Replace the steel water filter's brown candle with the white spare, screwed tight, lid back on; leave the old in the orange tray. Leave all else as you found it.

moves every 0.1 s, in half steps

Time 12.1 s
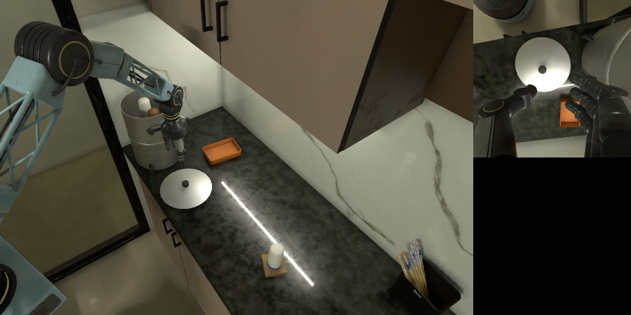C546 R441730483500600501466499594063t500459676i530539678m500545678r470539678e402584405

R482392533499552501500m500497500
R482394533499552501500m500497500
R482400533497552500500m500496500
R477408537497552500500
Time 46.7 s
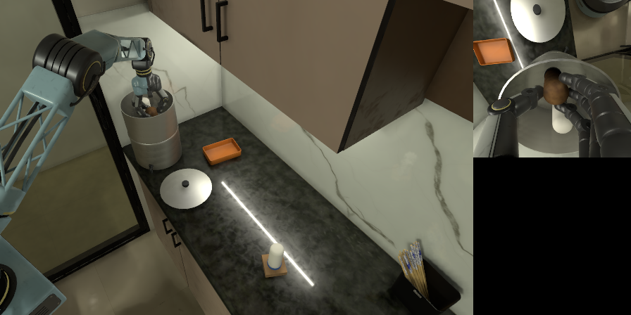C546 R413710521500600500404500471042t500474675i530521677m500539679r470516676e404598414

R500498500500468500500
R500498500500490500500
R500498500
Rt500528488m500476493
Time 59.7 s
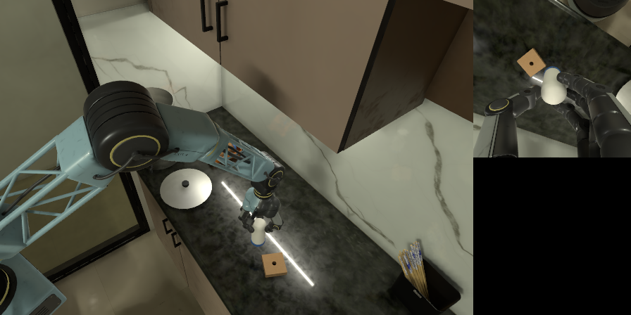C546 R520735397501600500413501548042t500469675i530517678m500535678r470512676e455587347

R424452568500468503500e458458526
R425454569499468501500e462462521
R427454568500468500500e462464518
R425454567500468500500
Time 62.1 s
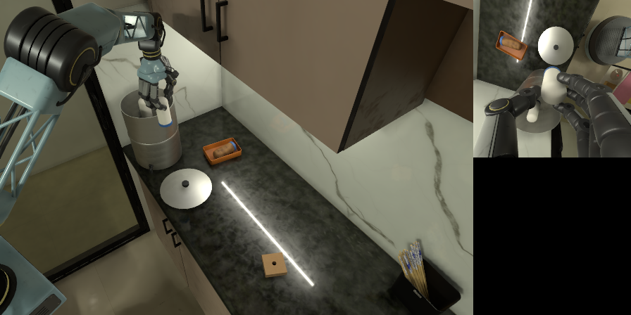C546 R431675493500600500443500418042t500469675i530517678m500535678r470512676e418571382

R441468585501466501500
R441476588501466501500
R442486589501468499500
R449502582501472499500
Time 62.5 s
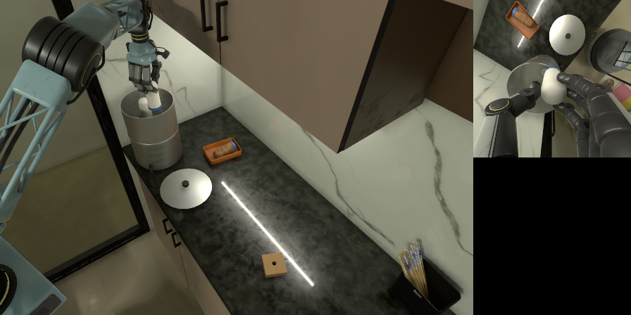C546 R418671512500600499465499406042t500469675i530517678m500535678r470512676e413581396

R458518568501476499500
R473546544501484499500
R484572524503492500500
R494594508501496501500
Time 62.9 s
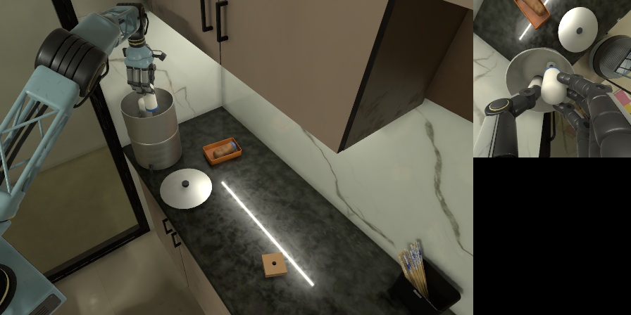C546 R413683521500600500475500403042t500469675i530517678m500535678r470512676e410592407

R501602501
R501598499
R500582497
R500560497t500528489m500479494r500493498
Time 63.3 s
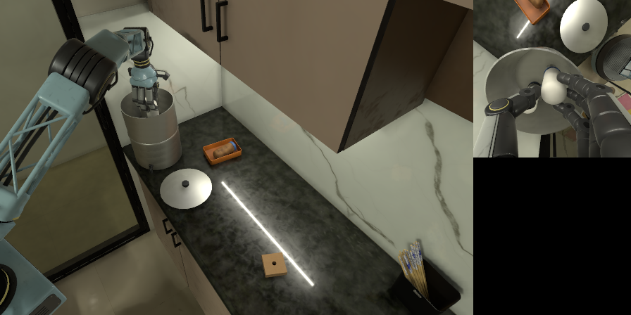C546 R413702521500600499475499403042t500469675i530517678m500535678r470512676e412599410

R501544499
R501524499
hold
hold
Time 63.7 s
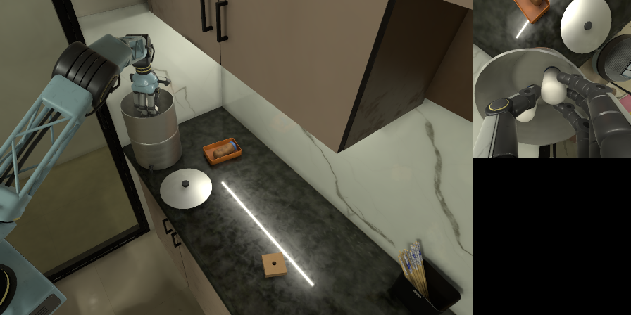C546 R413707521500600500475500403042t500469675i530517678m500535678r470512677e413602411

hold
hold
hold
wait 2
R497504503
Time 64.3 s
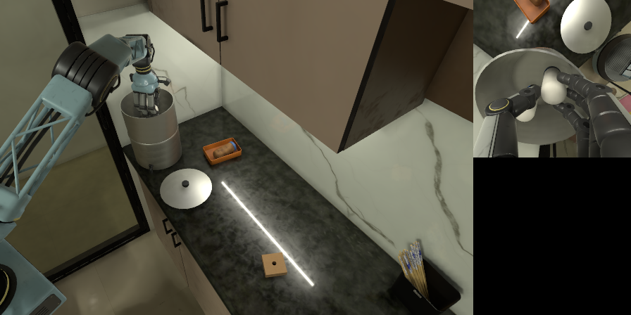C546 R413707521500600500475500403042t500469675i530517678m500535678r470512677e413602411

R496508504
R497510503
R499508501
R499508499
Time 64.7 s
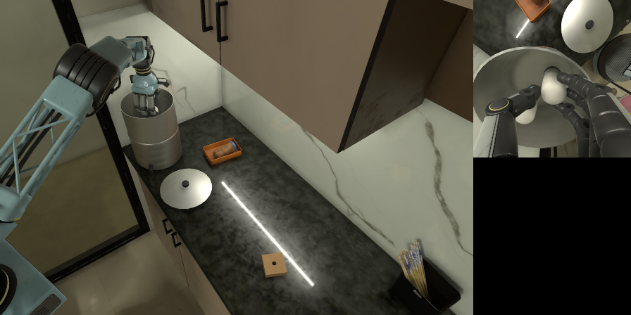C546 R412709521500600500475500403042t500469675i530517678m500535678r470512677e413603412

R500508500
R503508500
R506508500
hold
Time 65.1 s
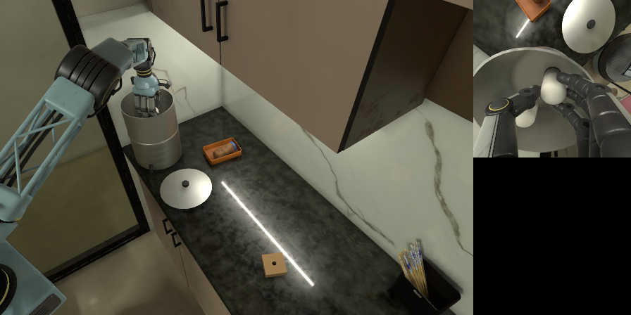C546 R413711522499600500475500403042t500469675i530516677m500535678r470511677e413604413

Rt500529488i500486494m500483496r500490495
R503502497
hold
R503502497501502499500
R503502497501510499500
R503502497500522500500
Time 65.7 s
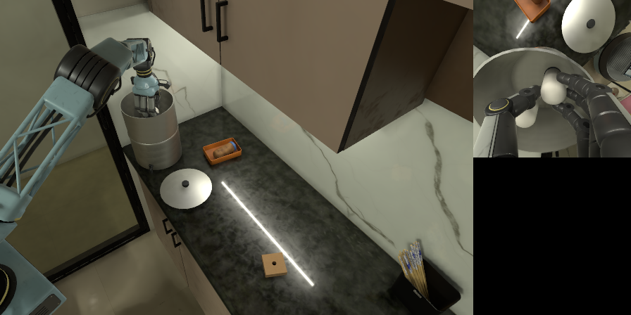C546 R413711522500600500472500404042t500469675i530516677m500535678r470511676e413604413

R503502497500540500500
R504502496500558500500
R503502494500574500500
R503500494500586500500
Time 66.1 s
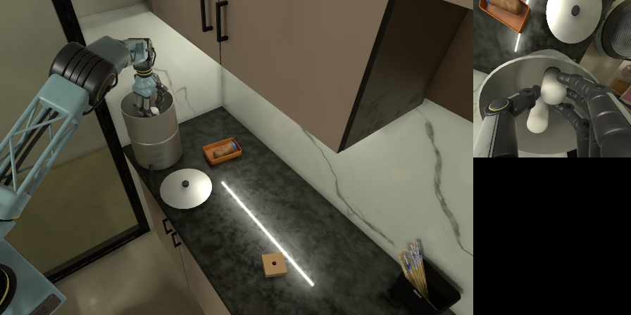C546 R413711522499600500437500423042t500469675i530516677m500535678r470511676e410602413

R503500494499590499500
R503500494499592499500
R501500496499592499500
R501500496500590500500
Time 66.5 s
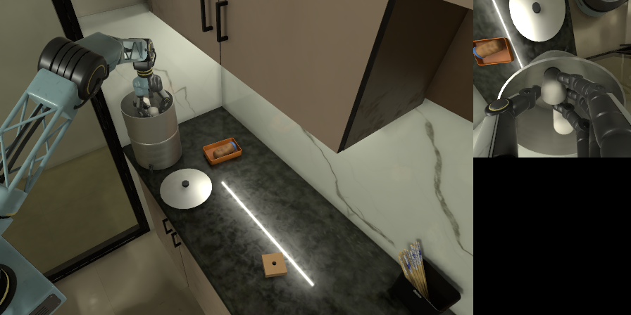C546 R413711522499600500402499480042t500469675i530516677m500535678r470511676e404600415

R501500496501590499500
R500500494499590499500
R500498497499590499500
R500498497499590499500i500485494m500481496r500492497
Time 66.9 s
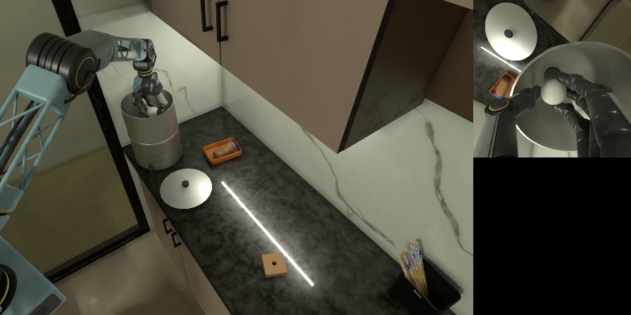C546 R414711521500600500411500546042t500469675i530517677m500535678r470511676e399597416

R500498497500590500500
R499498499500590500500
R499498499499590499500
R499498499499588499500
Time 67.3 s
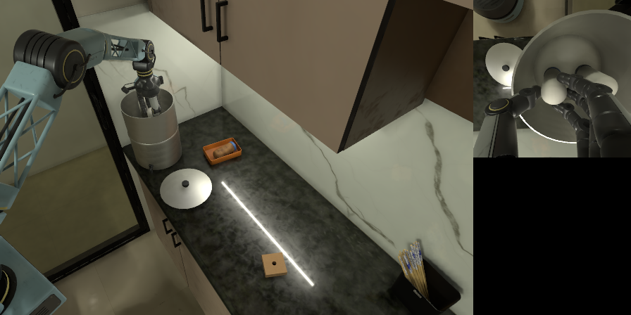C546 R413711521499600500460499592042t500469675i530517677m500535678r470511676e392595417

R500498500499588499500
R500498500499590499500
R500498500499590499500
R500498500500590500500
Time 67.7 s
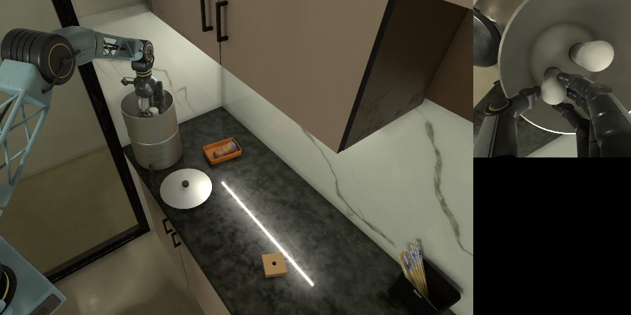C546 R413711520500600500526500597042t500469675i530517677m500535678r470511676e385594418

R501498501499590501500
R501498501499588501500
R501498501499588499500
R501498501499590499500
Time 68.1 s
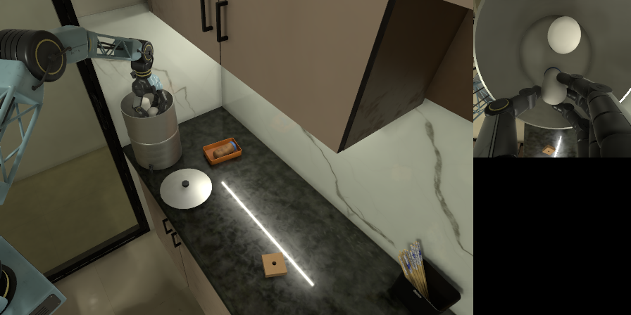C546 R412711521500600500581499559042t500469675i530516677m500535678r470511676e379594420

R503498503499590501500
R504498501499590501500
R504496501500590500500
R504496501500590500500
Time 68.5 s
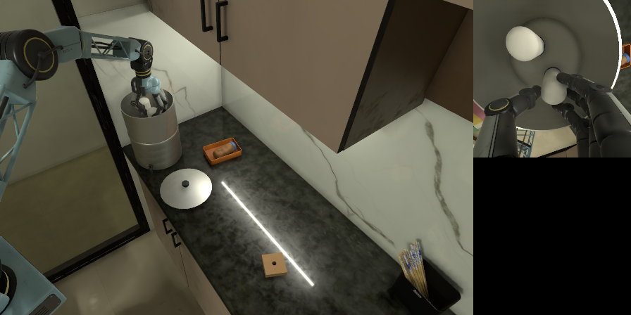C546 R412711521500600500600500503042t500469675i530516677m500535678r470511676e372596422

R506494500500588500500
R506492500500588500500
R506490500501584501500
R507490499501570501500
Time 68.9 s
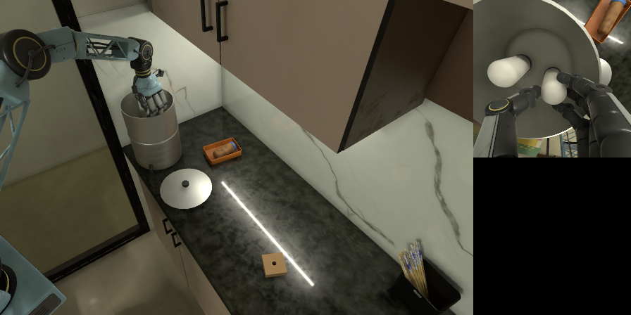C546 R412711521501600500580499441042t500469675i530517677m500535678r470511676e367598424

R507490499500548500500
R506490497500522500500
hold
R506490497503500500500
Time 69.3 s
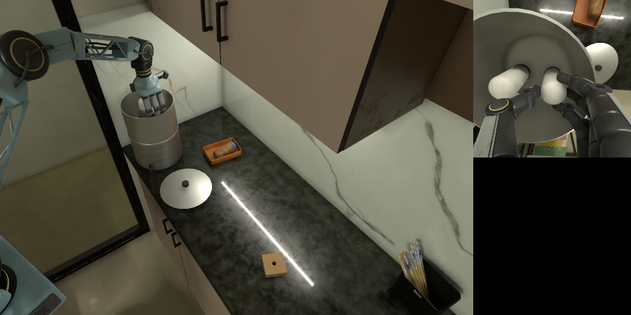C546 R412711522500600499559499420042t500469675i530516677m500535678r470511676e365599425

hold
hold
Rt500516495i500491497m500489498r500496499
R506488497t500502500i500499500m500499500r500499500
R506486497t500499500i500501500m500501500r500501500
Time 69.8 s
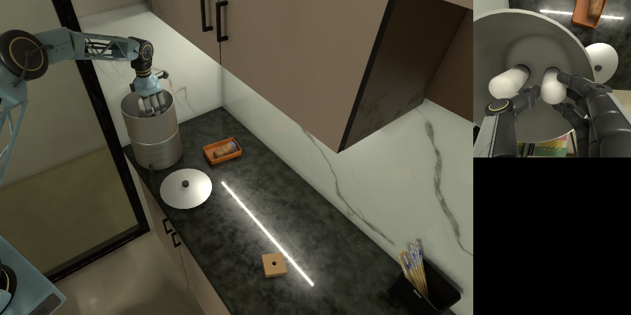C546 R412711522500600500559500419045t500467676i530517678m500536678r470511677e365599425

R504484499
R501476501t500500499i500501499m500501499r500501499
R500468503500496500500t500500499i500501499m500501500r500501499
R499464504500476500500t500497499i500504499m500504500r500503499
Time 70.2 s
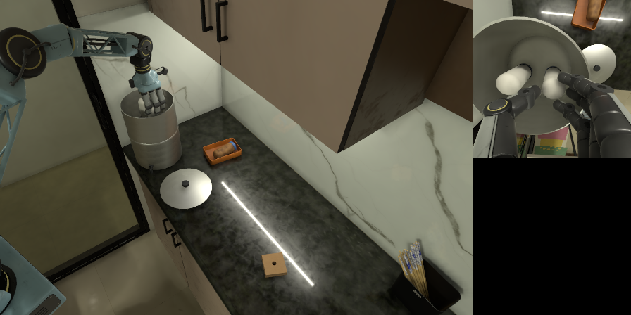C546 R412706522500600500562500421047t500467675i530519677m500537678r470513676e365597424

R496466501499452501500t500492500i500512500m500508500r500513501
R496476496500432500500t500489501i500518501m500510500r500520502
R497490494500418500500i500517501m500507500r500521502
R499498493500412500500t500496501m500503500r500515501
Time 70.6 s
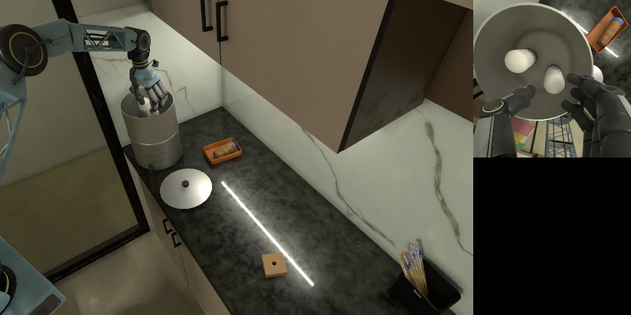C546 R411702522500600500590500456065t500458676i530534678m500546678r470531678e369593421

R500500494500412500500m500499500
R501498493500414500500t500501500m500498500r500504500
R503498494500412500500t500502500m500497500
R506500494499410501500m500497500
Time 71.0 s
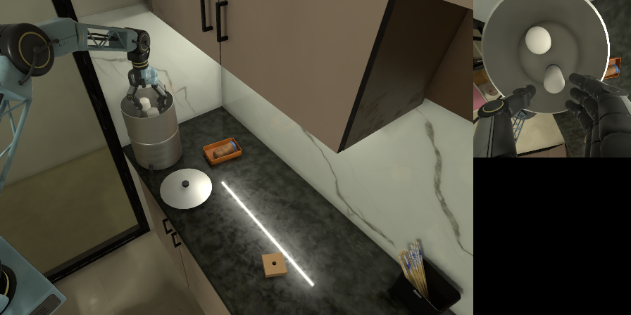C546 R412702520500600500595499530063t500457676i530539678m500544678r470539678e374591419

R506500494499410501500m500497500
R504500496500410500500m500497500
R506498497501408501500m500497500
R504500499500408500500m500497500
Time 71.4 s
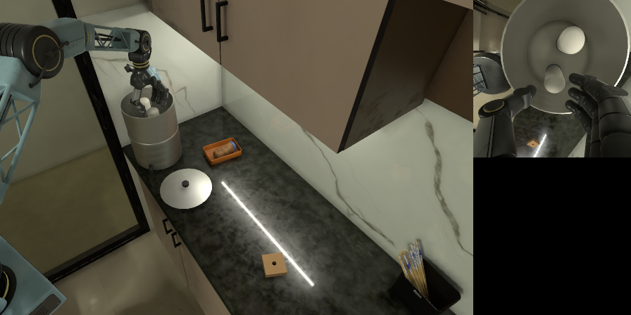C546 R413702520500600500554500584060t500458676i530539678m500541678r470539678e381590417

R508500500500410500500
R506500500500410500500
R504498501500410500500
R506498503500410500500
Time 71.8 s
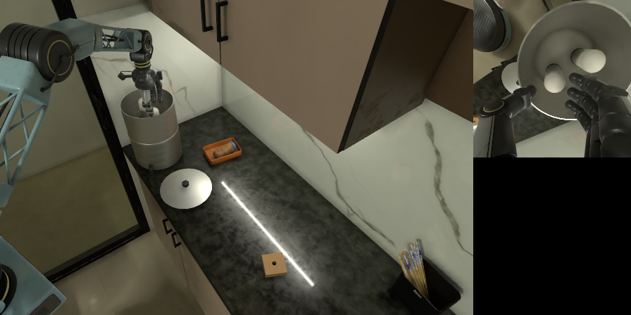C546 R414702520500600500488500599058t500458676i530539678m500540678r470539678e388590415

R504500504500408500500
R503500506500408500500
R503500506500410500500
R500500506500410500500
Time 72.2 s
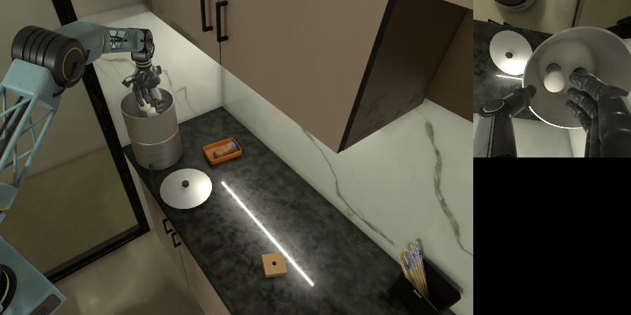C546 R415702521500600500428500569058t500458676i530539678m500540678r470539678e395592414

R499500504500410500500
R499498504500410500500
R497500506500408500500
R496500504500408500500
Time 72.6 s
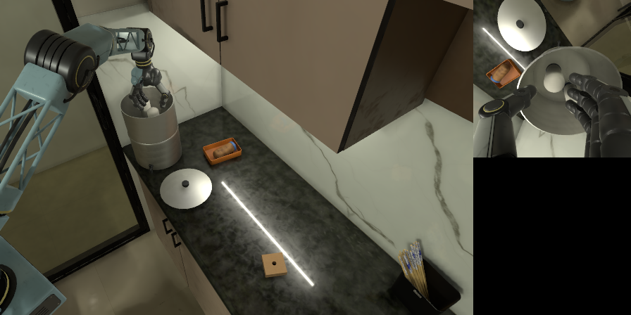C546 R414702522500600500400500506058t500458676i530539678m500540678r470539678e400595414

R494500503500410500500
R496504501500418500500
R496514501500428500500
R497528500500450500500
